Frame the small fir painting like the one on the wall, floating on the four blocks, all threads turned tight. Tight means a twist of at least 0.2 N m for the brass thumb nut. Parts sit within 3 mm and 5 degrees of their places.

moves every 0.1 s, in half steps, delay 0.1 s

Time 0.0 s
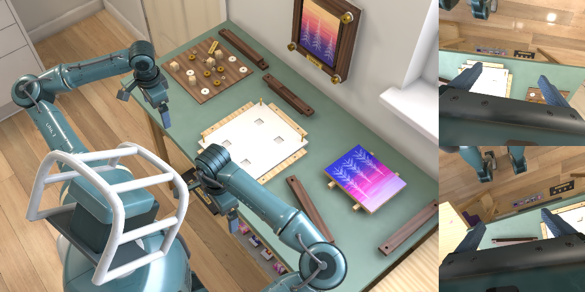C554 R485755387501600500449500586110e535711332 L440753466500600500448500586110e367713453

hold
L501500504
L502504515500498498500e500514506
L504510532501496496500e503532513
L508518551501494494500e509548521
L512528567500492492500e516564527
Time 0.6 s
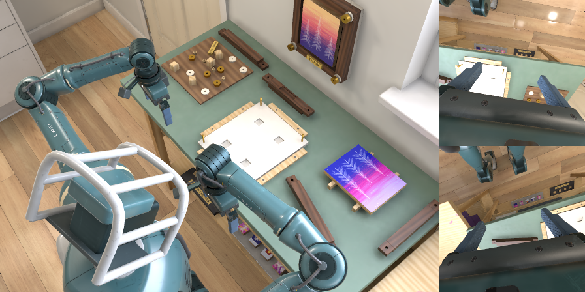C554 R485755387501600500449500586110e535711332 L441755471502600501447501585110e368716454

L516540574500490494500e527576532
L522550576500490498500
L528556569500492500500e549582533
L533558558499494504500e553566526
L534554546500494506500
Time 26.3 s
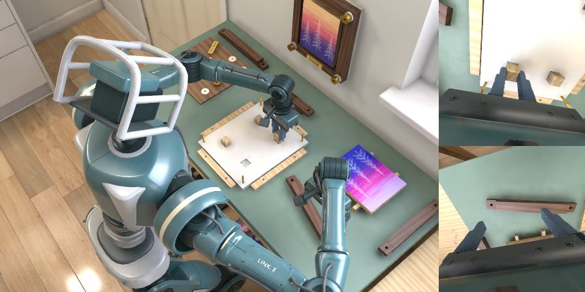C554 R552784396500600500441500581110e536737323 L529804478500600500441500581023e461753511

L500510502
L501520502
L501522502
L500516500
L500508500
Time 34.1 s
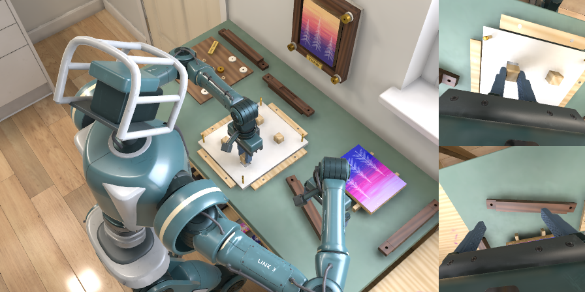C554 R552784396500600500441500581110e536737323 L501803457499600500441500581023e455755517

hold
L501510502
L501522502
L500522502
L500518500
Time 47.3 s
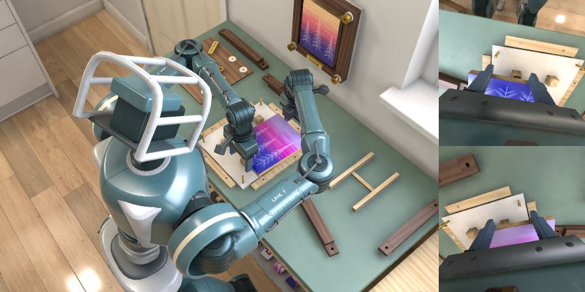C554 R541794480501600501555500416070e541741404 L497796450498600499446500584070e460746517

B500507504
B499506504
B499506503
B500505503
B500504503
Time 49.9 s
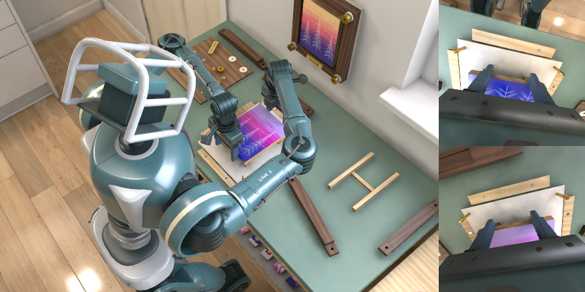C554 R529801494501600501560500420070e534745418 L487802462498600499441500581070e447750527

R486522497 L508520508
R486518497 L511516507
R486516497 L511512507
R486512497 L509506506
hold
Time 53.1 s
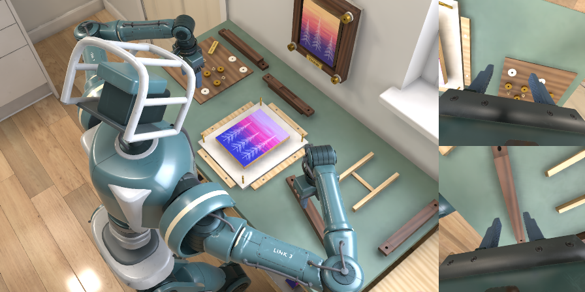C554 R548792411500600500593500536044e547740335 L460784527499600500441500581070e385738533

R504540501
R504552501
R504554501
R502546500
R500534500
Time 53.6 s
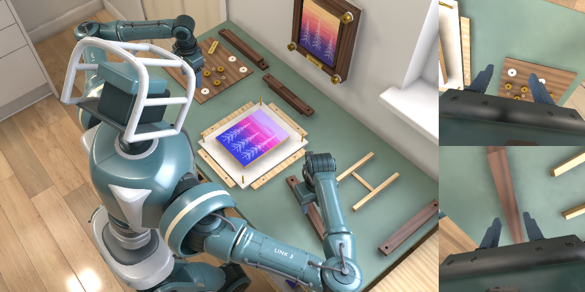C554 R548803411500600500594500535044e547743336 L460784527499600500441500581070e385738533

R500518500
hold
hold
hold
R500500500500500500476
hold
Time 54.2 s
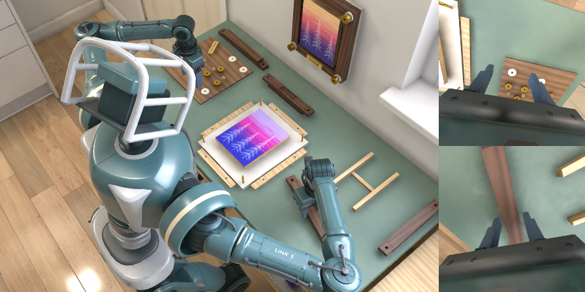C554 R548808411500600500594500535044e547745336 L460784527499600500441500581070e385738533

hold
hold
hold
hold
R500488500
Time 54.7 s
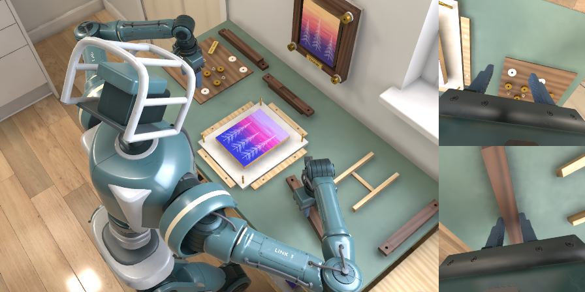C554 R548808411500600500594500535029e547745336 L460784527499600500441500581070e385738533

R500468500500498500500
R499452504500494500500
R496442509500490500500
R488442522500476500500
R480450536500458500500
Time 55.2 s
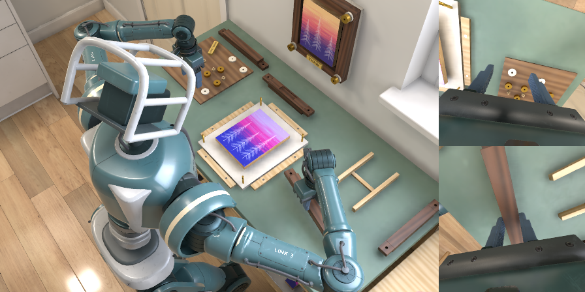C554 R548797413500600500591500541029e548742336 L460784527499600500441500581070e385738533

R472468555500440500500e521486555
R461484573502418500500
R456494584502406500500
R454498585500402500500 L500500500500500498500
R454500585500402500500
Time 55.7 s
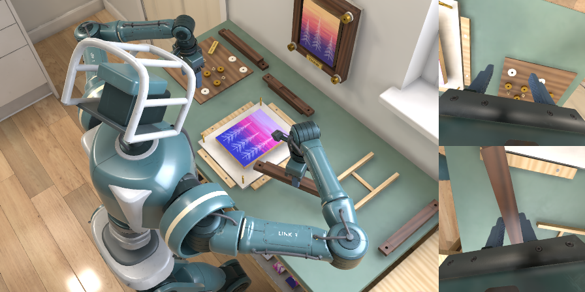C554 R538790431500600500542500591029e553740354 L460784527499600500441500581070e385738533

R454500585502402500500
R457500582502406500500
R458500576502412499500e489496586
R465500563502428499500e490490565
R475500543502448500500e490494547 Le502500500
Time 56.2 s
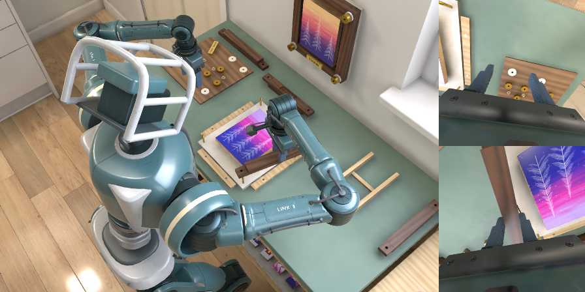C554 R525791454500600500452500588029e552740384 L460784527500600500441500581070e384738533

R485498525502470500500
R496496509502488500500
hold
hold
hold
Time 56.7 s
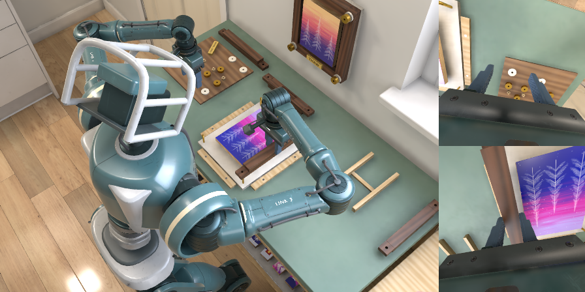C554 R523791458500600500440499580029e551740387 L460784527500600500441500581070e384738533

R501508502
R503516503
R503516503
R502514500500502500500
R500512500
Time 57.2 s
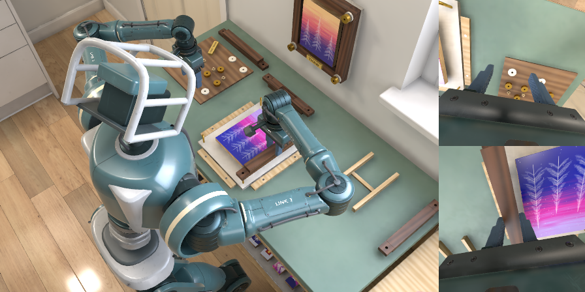C554 R524794458500600500440500580029e551741387 L460784527500600500441500581070e384738533

R500510500
hold
R500502500
hold
hold
R500504498
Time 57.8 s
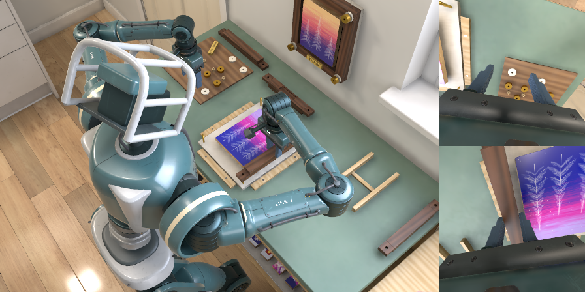C554 R524796458500600500441500580029e551742387 L460784527500600500441500581070e384738533

R502510499
R502512499
R500510498
hold
hold
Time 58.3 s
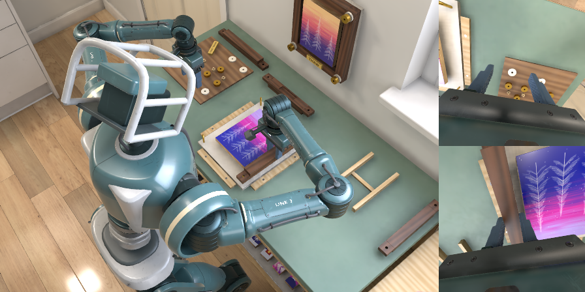C554 R524798458500600501440499580029e551743387 L460784527500600500441500581070e384738533

hold
R502502499
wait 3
R500502500
hold
R500500502
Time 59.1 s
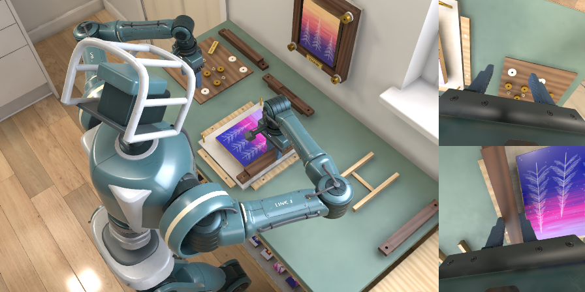C554 R524799458500600501440499580029e551744387 L460784527500600500441500581070e384738533

R498498501
R498498501
hold
R500502500
R500504500
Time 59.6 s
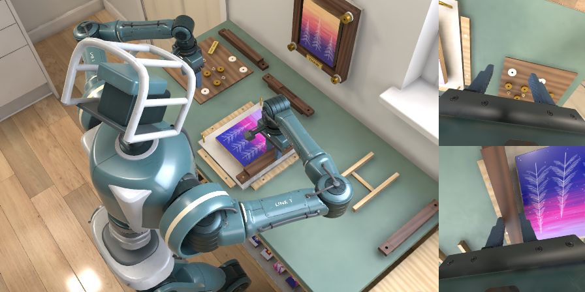C554 R524799458500600500441500580029e551744387 L460784527500600500441500581070e384738533

hold
hold
hold
R500508498
R500518498
R500520498
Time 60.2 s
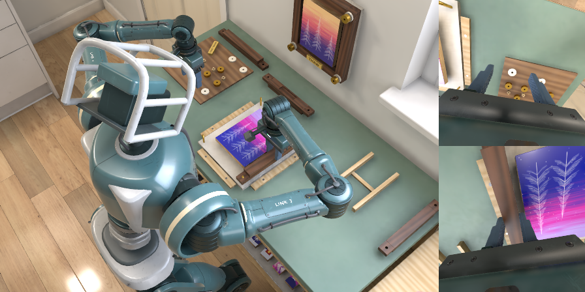C554 R524800458500600500441500580029e551744387 L460784527500600500441500581070e384738533

R502516499
R502516499
R500516498
hold
hold
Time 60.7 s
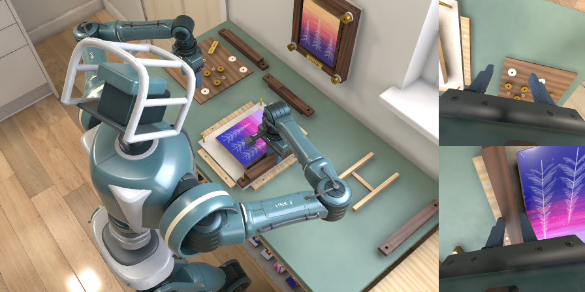C554 R524804458500600501440499580029e551747387 L460784527500600500441500581070e384738533

R500506498498500500510 L500500500500500500474
R500506498498500500504
hold
hold
hold
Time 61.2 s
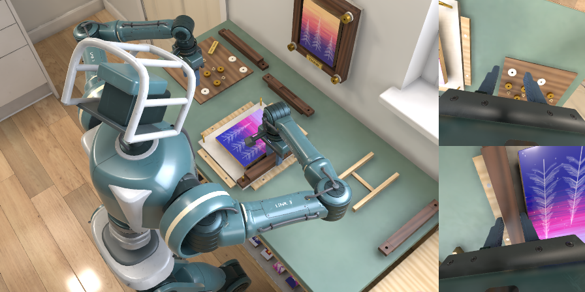C554 R524805458500600500440500580033e551747387 L460784527500600500441500581045e384738533

hold
R500488500 L500500508500492500500
R500470500 L496504524500478500500
R504456491 L492508548500458500500
R512452478 L488510571500438500500
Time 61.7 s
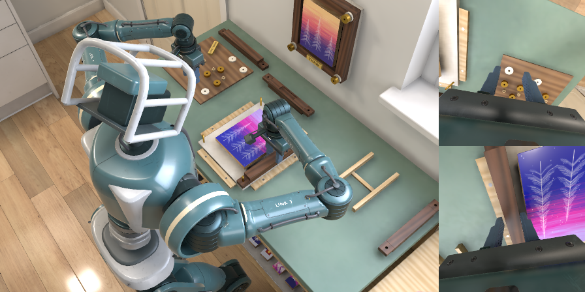C554 R524801458500600500440500580033e551745387 L459785530500600500432500573044e384738533

R524458454 L484512587500422500500
R538470425 L481514598500410500500
R546478407 L482514605500406500500
R551482397 L481514607500404502500
R551484395 L481514607500404502500
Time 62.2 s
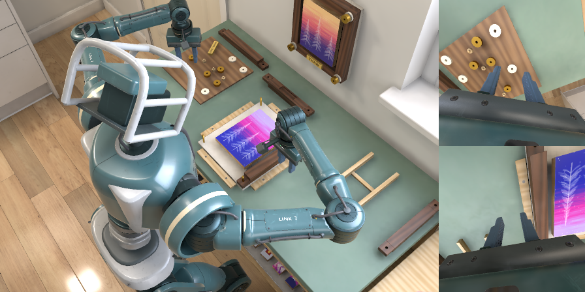C554 R533792439500600500440500580033e554740370 L455789556500600500400500501044e382739532

R551486395 L481516607500404500500
R551486395 L482516603502408500500e531500510
R551484395 L485514593502418500500
R551484397 L489510576502434500500
R550486401 L493508552500454500500
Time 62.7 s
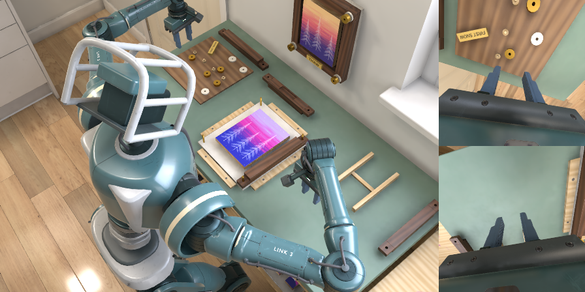C554 R548787410500600500440499580033e548738337 L449793584500600499434499425044e390740535

R542488418 L497504528502474500500
R529492443 L499500510502490500500
R517496467
R507498487
hold
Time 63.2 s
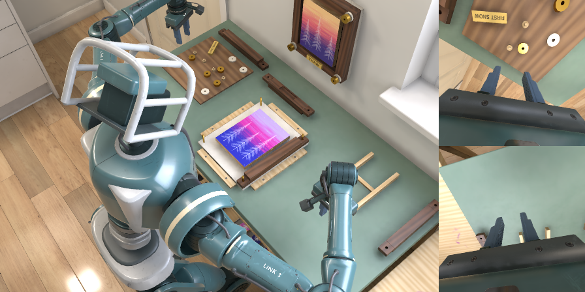C554 R556785393499600500440499580033e538737320 L449793589500600500447500415044e395740536

R500500500
L500500500
B500501496
B498506484
B497514468
B496520453
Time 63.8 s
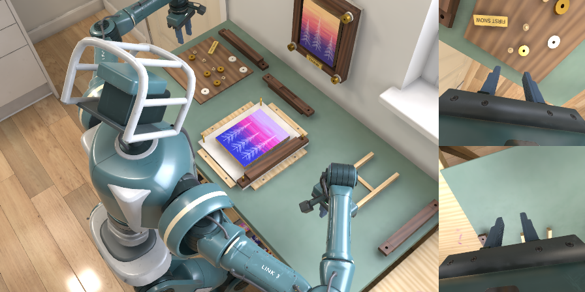C554 R554785390499600500443500582033e532737317 L454793590500600500444500417044e399740540

B495525441
B495528434
B495528433
B495526437
B495524443
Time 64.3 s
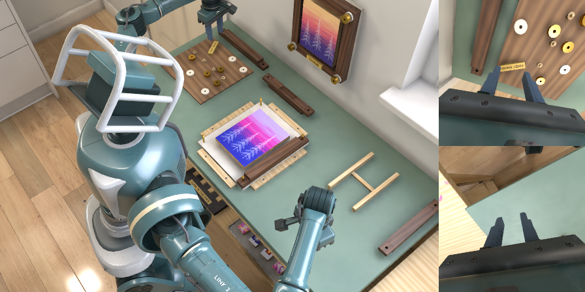C554 R537785373499600500464500593033e498737306 L485793591500600500427500432044e422740555

B496519455
B498512471
B499505488
hold
hold
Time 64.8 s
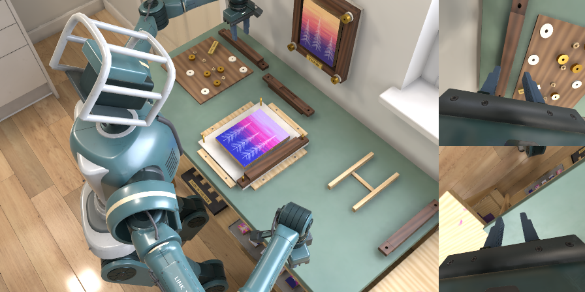C554 R527785366499600500475500597033e483737305 L502793588500600500419500441044e432740559

hold
hold
hold
L503520505
L505540512
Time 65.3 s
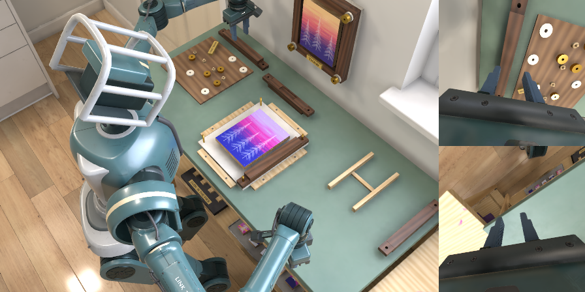C554 R527785366499600500475500597033e484737305 L502794588500600500419500441044e432740559

L507552514
L507552514
L506544510
L503536505
L500520502
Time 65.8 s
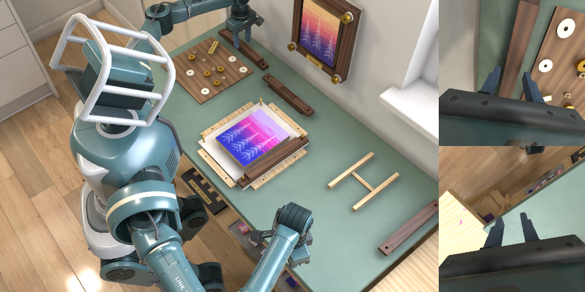C554 R527785366499600500475500597033e484737305 L503807591500600500419500441044e436744558

hold
hold
hold
L500500500500502500476
hold
L500500500500500500500
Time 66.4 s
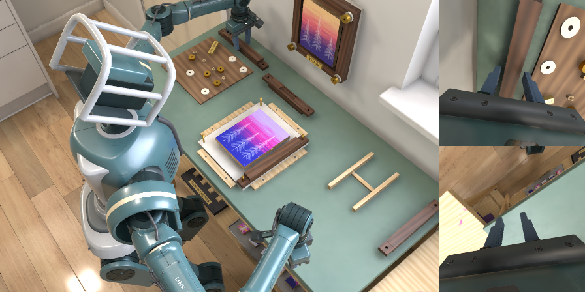C554 R527785366499600500475500597033e484737305 L503808591500600500419500442038e436745558

hold
hold
hold
L500488500
L500468500
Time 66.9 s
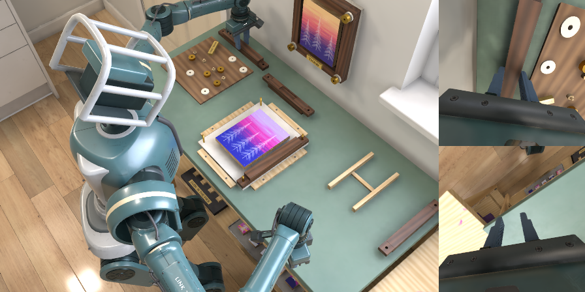C554 R527785366499600500475500597033e484737305 L503808591500600500419500442029e436745558

L500452494500502500500
L498444485500506500500
L495444470500514500500
L494452451500524500500
L490466425500538500500
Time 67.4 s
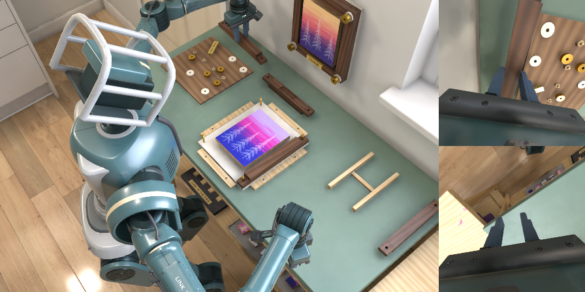C554 R527785366499600500475500597033e484737305 L503795586500600500414500448029e433742559

L486484400500550500500
L484496384500556502500e464492505
L484500376498558501500e472490503
L484500376498560501500
L483502378498560501500
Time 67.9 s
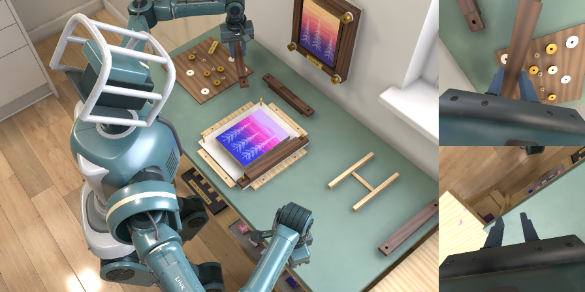C554 R527785366499600500475500597033e484737305 L499792557500600501400500495029e423739560

L485502379498558500500
L485502379500558500500
L484502376500560502500
L485500379498560501500
L486500383498558500500
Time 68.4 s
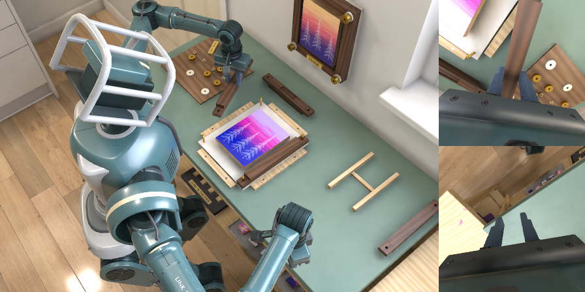C554 R527785366499600500475500597033e484737305 L494792520500600501416500555029e429741560

L486500391500552500500e556506490
L488500410500544502500e557502486
L493500436498530501500e545500487
L495500464498518500500
hold
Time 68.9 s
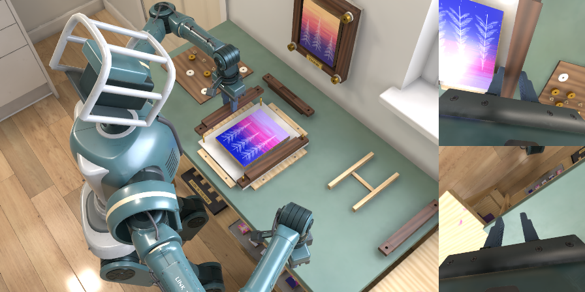C554 R527785366499600500475500597033e484737305 L491792500500600500440500580029e440742557

L500498498
hold
hold
L507506498
L511512497
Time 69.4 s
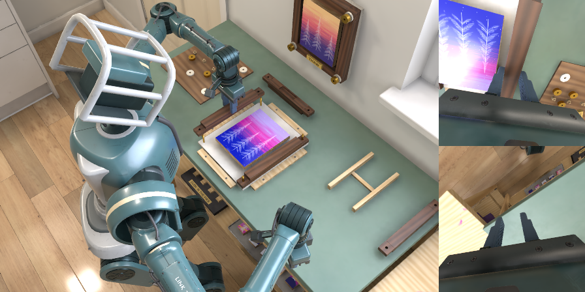C554 R527785366499600500475500597033e484737305 L491792499500600500441500581029e441742556

L511514497
L509514498
L504512499
L500512500
hold
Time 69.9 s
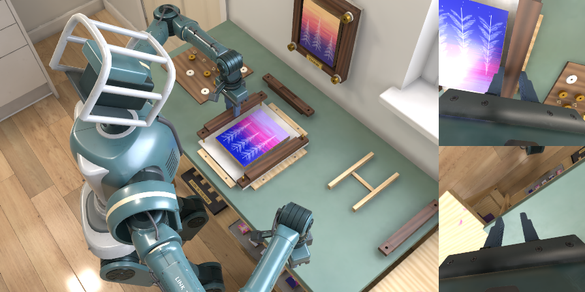C554 R527785366499600500475500597033e484737305 L493796498500600500441500581029e443743556

hold
hold
L500504502
L497510503
L498512501
L498510501
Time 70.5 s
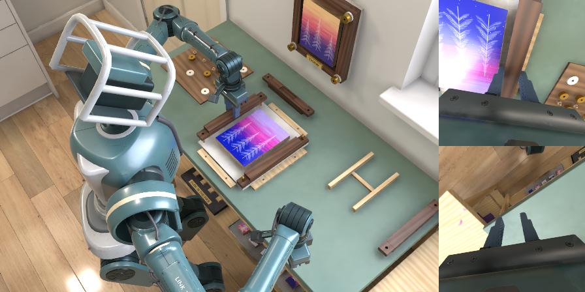C554 R527785366499600500475500597033e484737305 L493798499500600500441500581029e442744556

hold
hold
L500504500
L500502498
hold
L500502498
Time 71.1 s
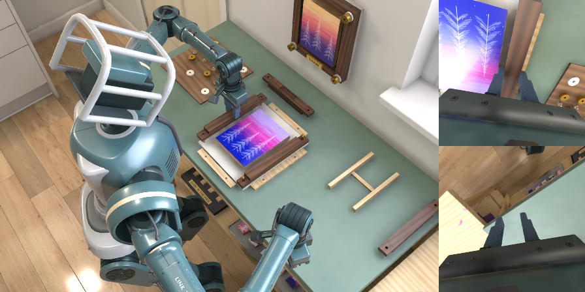C554 R527785366499600500475500597033e484737305 L493798499500600500441500581029e442745556

hold
L501502496
L500504498
L500506500
hold
hold
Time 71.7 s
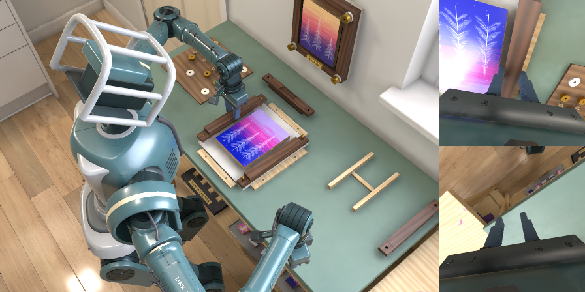C554 R527785366499600500475500597033e484737305 L493799498500600500441500581029e443745556

hold
L500508502
L498518501
L498522501
L500520502
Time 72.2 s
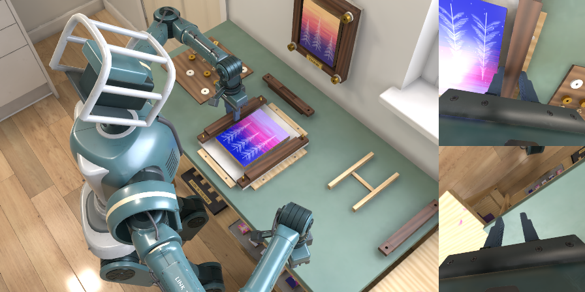C554 R527785366499600500475500597033e484737305 L493802498500600500441500581029e442746556

L500518502
L500516502
L498510501
hold
hold
L500504502501500502510
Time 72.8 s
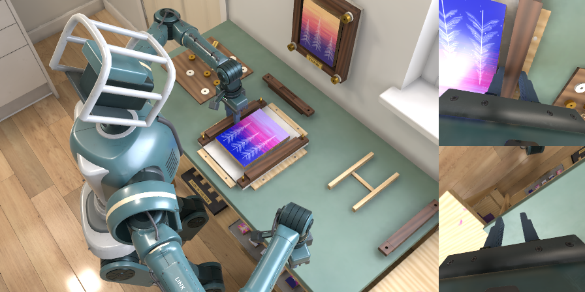C554 R527785366499600500475500597033e484737305 L493805499500600500441501581029e442747556

L500504502501500502504
L500494500500500500500
L500480498
L500472498
L500472500
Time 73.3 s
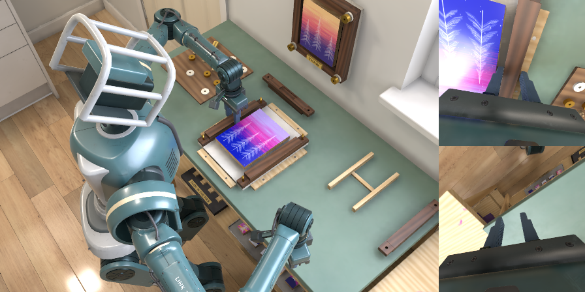C554 R527785366499600500475500597033e484737305 L493804499500600500441500581033e442747556

L500480500
L498490500
hold
hold
L511492507500490500511
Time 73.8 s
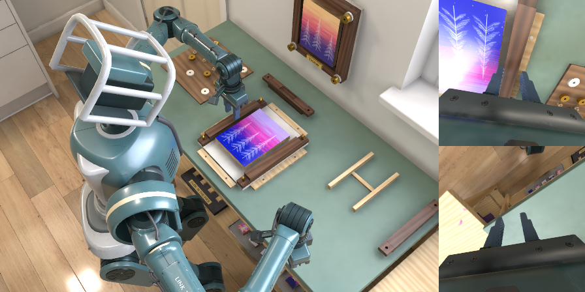C554 R527785366499600500475500597033e484737305 L492799499500600500441500581033e442745556

L527484515500476500500
L553488528500452500500
L577496540500428500500
L596500551500412500500e539498483
L603500557500406500500e547496479
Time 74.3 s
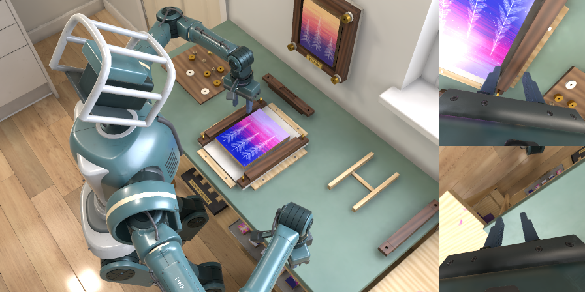C554 R527785366499600500475500597033e484737305 L503797505500600500416500555044e446745554

L607500560500400500500e552500474
L607500558502400500500e555502469
L598500554502410500500e556498465
L583500546500422498500
L561500534500444498500
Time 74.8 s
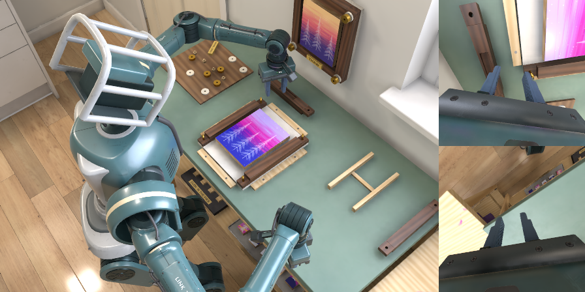C554 R527785366499600500475500597033e484737305 L532797520499600500405499468044e461745546

L540500522502464499500
L522500512502482499500
hold
L500500500500500500500
hold
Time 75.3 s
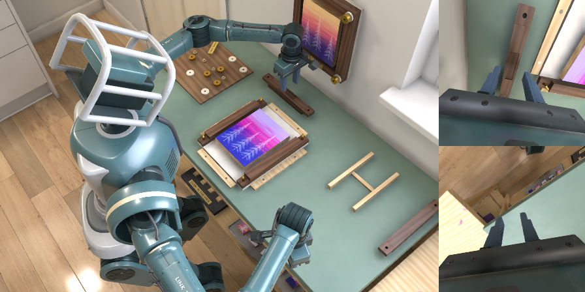C554 R527785366499600500475500597033e484737305 L541797525500600500419500441044e467745541

L500504500
L500516502
L497528503
L497538505
L497540503
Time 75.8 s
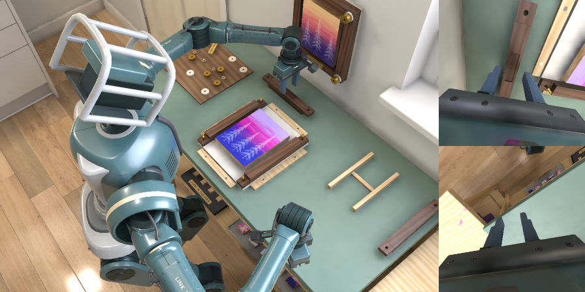C554 R527785366499600500475500597033e484737305 L541801525499600500419499441044e467746541

L497534503
L500524502
L500512500
hold
hold
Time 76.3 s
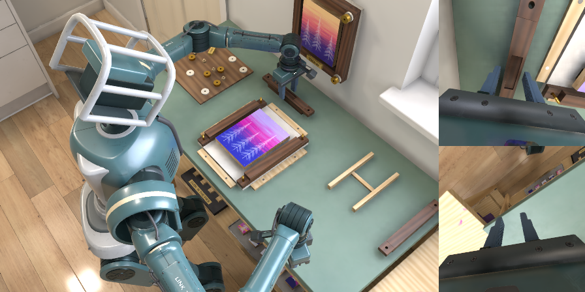C554 R527785366499600500475500597033e484737305 L541808526499600500419500441044e466750541

L500500500500500500476
hold
hold
hold
hold
hold
